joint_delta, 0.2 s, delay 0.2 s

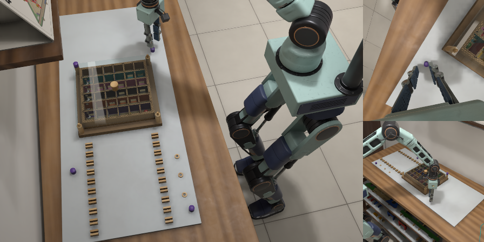R joints 36 49 -5 90 4 41 3, 450 -353 66, -1 -1 -100, 71 71 -1, 34. Torso joints 383. Base. Camera 602 793 1231, -12 -54 -83, -97 22 0

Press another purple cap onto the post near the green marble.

R499508500500500491500500 B500500500
